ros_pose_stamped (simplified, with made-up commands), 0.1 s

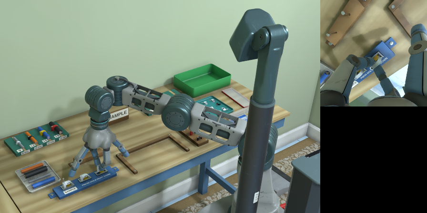R 530 296 51, 0 4 -100, -100 -7 0, 5, tips 0 -11 158, 107 0 151, 0 13 157, -107 0 151. Base. Camera -677 833 1091, 72 -46 -52, -53 -85 3
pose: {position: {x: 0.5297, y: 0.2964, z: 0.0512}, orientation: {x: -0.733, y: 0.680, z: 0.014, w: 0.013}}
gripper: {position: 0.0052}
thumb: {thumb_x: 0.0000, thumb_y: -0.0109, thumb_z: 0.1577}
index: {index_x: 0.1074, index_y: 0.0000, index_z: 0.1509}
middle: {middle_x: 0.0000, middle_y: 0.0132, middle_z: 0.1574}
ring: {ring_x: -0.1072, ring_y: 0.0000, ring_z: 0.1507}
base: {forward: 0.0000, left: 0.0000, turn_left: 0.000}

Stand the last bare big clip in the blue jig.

pose: {position: {x: 0.5297, y: 0.2968, z: 0.0486}, orientation: {x: -0.734, y: 0.679, z: 0.015, w: 0.014}}
gripper: {position: 0.0000}
thumb: {thumb_x: 0.0000, thumb_y: -0.0071, thumb_z: 0.1558}
index: {index_x: 0.1074, index_y: 0.0000, index_z: 0.1510}
middle: {middle_x: 0.0000, middle_y: 0.0066, middle_z: 0.1540}
ring: {ring_x: -0.1068, ring_y: 0.0000, ring_z: 0.1509}
base: {forward: 0.0000, left: -0.0001, turn_left: 0.000}
